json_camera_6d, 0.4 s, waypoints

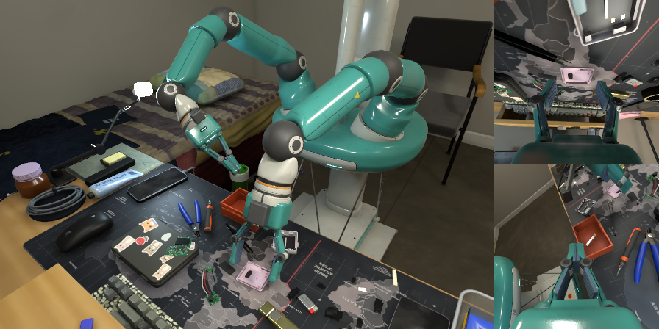R -29 7 748, 66 74 -15, -75 62 -22, 0. L 14 185 590, -21 97 14, 87 25 -43, 68. Camera 503, -2 -84 -54
{"right": {"position": [-0.029, 0.007, 0.748], "rotation": [0.066, -0.260, -0.963, -0.749, 0.625, -0.220], "gripper": 0.000}, "left": {"position": [0.014, 0.185, 0.590], "rotation": [0.453, -0.034, 0.891, 0.867, 0.251, -0.431], "gripper": 0.068}}

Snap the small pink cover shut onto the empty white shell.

{"right": {"position": [-0.029, 0.007, 0.748], "rotation": [0.066, -0.260, -0.963, -0.749, 0.625, -0.220], "gripper": 0.000}, "left": {"position": [0.014, 0.195, 0.595], "rotation": [0.454, -0.034, 0.891, 0.867, 0.251, -0.432], "gripper": 0.068}}
